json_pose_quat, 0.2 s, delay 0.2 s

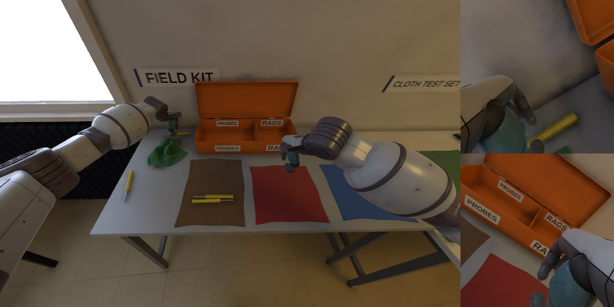R 625 -215 963, 0 0 -100, 100 2 0, 10, tips 24 36 133, 26 79 135, 9 54 92. L 972 320 848, -1 0 -100, -100 -8 1, 13, tips 24 -35 133, 26 -82 135, 8 -55 93. Base. Head 0 45. Camera 196 0 1447, 71 0 -71, 0 -100 0
{"right": {"position": [0.625, -0.215, 0.963], "rotation": [0.001, 0.701, 0.713, -0.002], "gripper": 0.010, "thumb": [0.024, 0.036, 0.133], "index": [0.026, 0.079, 0.135], "middle": [0.009, 0.054, 0.092]}, "left": {"position": [0.972, 0.320, 0.848], "rotation": [0.002, 0.734, -0.679, -0.002], "gripper": 0.013, "thumb": [0.024, -0.035, 0.133], "index": [0.026, -0.082, 0.135], "middle": [0.008, -0.055, 0.093]}, "base": [0.000, 0.000, 0.000], "head": [0.001, 0.786]}

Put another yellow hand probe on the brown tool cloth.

{"right": {"middle": [0.009, 0.054, 0.093]}, "left": {"position": [0.973, 0.320, 0.832], "rotation": [0.001, 0.734, -0.679, -0.001], "thumb": [0.024, -0.034, 0.133]}}
